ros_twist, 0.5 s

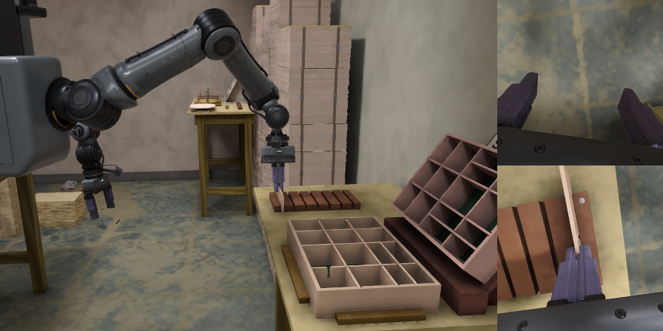R 317 -650 899, -23 -7 -97, -31 95 0, 3. L 390 -5 747, 1 -14 -99, -100 -1 -1, 94. Base. Camera -871 -855 1291, 94 23 -26, 24 -97 -1

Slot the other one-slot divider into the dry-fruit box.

right_twist: {linear: {x: -0.015, y: -0.006, z: 0.104}, angular: {x: 0.00, y: 0.00, z: 0.00}}
right_gripper: {position: 0.000}
left_twist: {linear: {x: 0.000, y: 0.000, z: 0.000}, angular: {x: 0.00, y: 0.00, z: 0.00}}
left_gripper: {position: 0.094}
cmd_vel: {linear: {x: 0.000, y: 0.000}, angular: {z: 0.000}}
